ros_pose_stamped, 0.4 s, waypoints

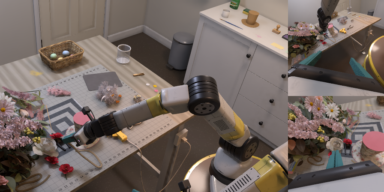R 789 -153 128, 67 -25 -70, -41 -91 -7, 2. L 456 171 255, 40 -67 -62, -90 -15 -42, 110. Camera 583 790 1149, -6 -78 -62, -99 -2 13
right_pose: {position: {x: 0.7886, y: -0.1530, z: 0.1280}, orientation: {x: 0.898, y: -0.206, z: 0.386, w: 0.052}}
right_gripper: {position: 0.0016}
left_pose: {position: {x: 0.4562, y: 0.1713, z: 0.2554}, orientation: {x: 0.629, y: -0.643, z: 0.424, w: 0.101}}
left_gripper: {position: 0.1100}

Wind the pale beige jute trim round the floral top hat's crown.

right_pose: {position: {x: 0.7988, y: -0.1789, z: 0.2164}, orientation: {x: 0.853, y: -0.335, z: 0.395, w: 0.057}}
right_gripper: {position: 0.0000}
left_pose: {position: {x: 0.4564, y: 0.1713, z: 0.2552}, orientation: {x: 0.629, y: -0.643, z: 0.425, w: 0.101}}
